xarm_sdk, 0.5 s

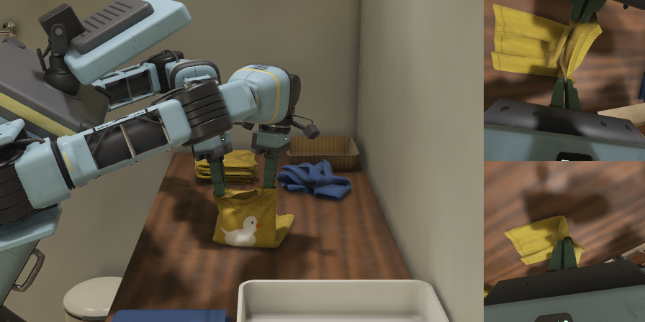R 546 62 141, -13 -9 -99, -40 -90 14, 2. L 445 101 126, 13 -21 -97, -41 -90 14, 5. Base. Camera 329 -1363 649, 11 95 -30, 99 -12 -2
right.set_servo_cartesian([545.6, 61.9, 141.5, 172.1, 4.8, -24.7])
right.set_gripper_position(17)
left.set_servo_cartesian([445.4, 101.2, 125.6, 171.7, -11.8, -23.0])
left.set_gripper_position(38)
base.move(0.0, 0.0, 0.0)

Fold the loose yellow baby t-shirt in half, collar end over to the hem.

right.set_servo_cartesian([546.3, 60.5, 143.3, 172.2, 4.7, -24.7])
right.set_gripper_position(0)
left.set_servo_cartesian([445.7, 99.0, 127.3, 171.7, -11.8, -22.9])
left.set_gripper_position(53)
